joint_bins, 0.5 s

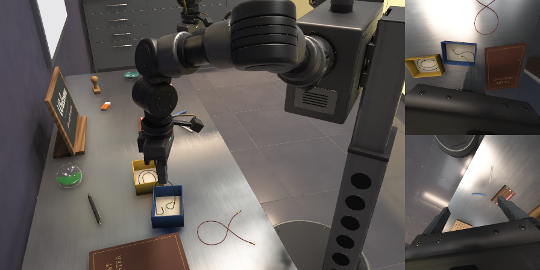R joints 133 -17 -128 74 -47 53 -172, 522 74 247, 0 0 -100, 0 100 0, 110. L joints 19 118 -32 119 -68 18 137, 270 604 151, 0 0 -100, -44 90 0, 0. Torso joints 711. Camera -167 1124 666, 45 -73 -51, -86 -52 -2

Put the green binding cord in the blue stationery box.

128 128 128 128 128 128 128 255 117 106 128 135 132 101 142 0 128
